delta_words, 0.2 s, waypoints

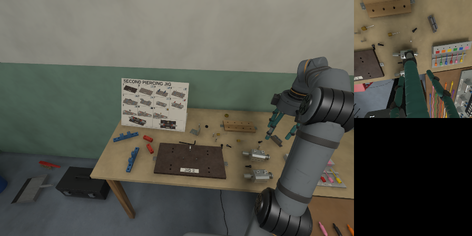R 446 515 485, -1 100 -1, 87 1 50, 87. Base. Camera 710, 0 66 75, 100 0 0

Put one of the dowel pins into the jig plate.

R right 13 down 42 away 51 tipaway 1 ccw 28 close 47 B500500500
